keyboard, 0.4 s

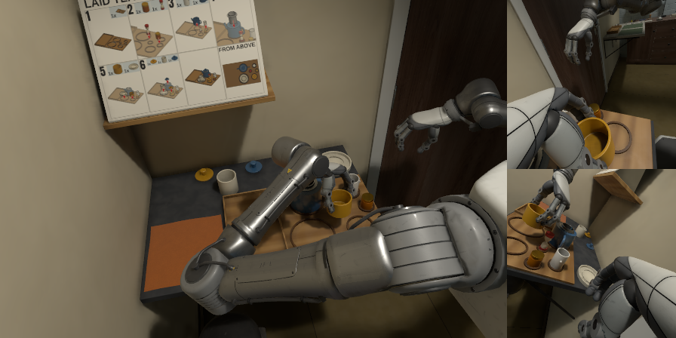R 415 736 854, -17 99 5, -95 -17 28, 40, tips 14 23 134, 25 79 135, 6 79 135, -11 79 131. L 163 743 664, 23 93 -29, -67 -6 -74, 60, tips 12 -11 134, 26 -86 135, 7 -89 135, -11 -47 60. Base. Camera 1744, -7 67 74, 99 11 0

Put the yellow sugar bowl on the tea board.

L> d55 f40 s11 i3 e8 l1 x15 middle 0 1 -1
